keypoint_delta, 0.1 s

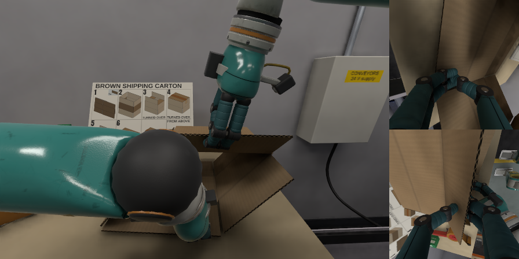R 34 107 257, -23 94 23, 3 25 -97, 0, tips 0 -1 142, 12 13 146, -12 15 145. L 9 273 233, 16 83 53, -13 -51 85, 0, tips 0 1 143, 12 -2 145, -12 -1 145. Base. Head 0 20. Camera 299, 0 34 94, 100 0 0

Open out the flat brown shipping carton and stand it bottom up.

R500500500500500500500500500t500514492i500481491m500486494 L488500499502498502502498502t500483490i500512494m500514492 B500500500
